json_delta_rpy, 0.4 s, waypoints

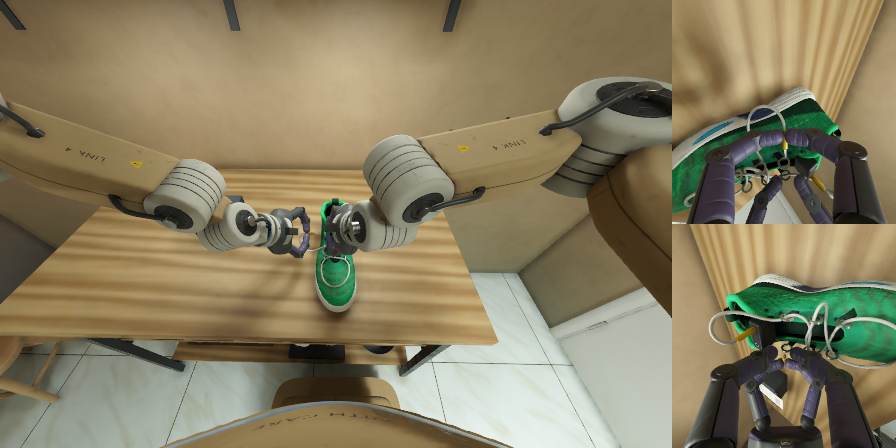R 433 13 125, 57 31 -76, -81 5 -59, 13, tips 0 -15 146, 0 14 147. L 458 68 90, 56 -39 -73, 79 -2 61, 1, tips 0 9 130, 0 -8 131. Base. Head 0 48. Camera 105 1 520, 67 0 -75, 0 -100 0

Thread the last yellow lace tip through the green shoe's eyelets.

{"right": {"position": {"x": -0.4, "y": 0.0, "z": -6.2}, "thumb": {"thumb_x": 0.0, "thumb_y": -0.1, "thumb_z": -0.2}, "index": {"index_x": 0.0, "index_y": -0.5, "index_z": -0.6}}, "left": {"position": {"x": -1.3, "y": -5.3, "z": -1.2}, "rotation": {"roll": 0.0, "pitch": 0.0, "yaw": 0.1}, "grip": 0.00, "thumb": {"thumb_x": 0.0, "thumb_y": -3.7, "thumb_z": -2.2}, "index": {"index_x": 0.0, "index_y": 5.9, "index_z": -3.0}}, "base": {"forward": 0.0, "left": 0.1, "turn_left": 0.0}, "head": {"pan": 0.0, "tilt": -0.1}}
